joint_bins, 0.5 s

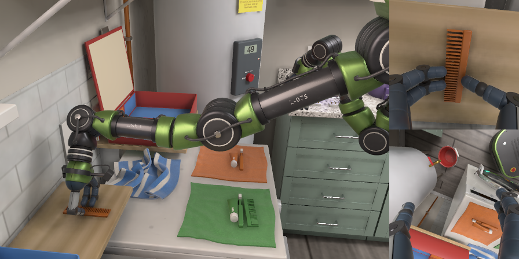R joints -7 7 141 -23 -100 -157, 483 -214 193, 21 1 -98, -87 47 -18, 126, tips 0 -75 146, 12 74 147, -12 74 147. L joints 32 54 38 -40 -94 -87, 613 629 54, 1 0 -100, -58 81 0, 20, tips 0 19 129, 12 -19 130, -12 -19 131. Torso joints 605. Base. Camera -85 963 628, 62 -67 -42, -73 -68 1

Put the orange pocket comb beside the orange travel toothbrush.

128 128 128 128 128 128 255 128 128 128 128 128 128 128 128 128 128 108 166 127 114 116 34 128 128 128 128 128 128 128 130 128 128 128 128 128
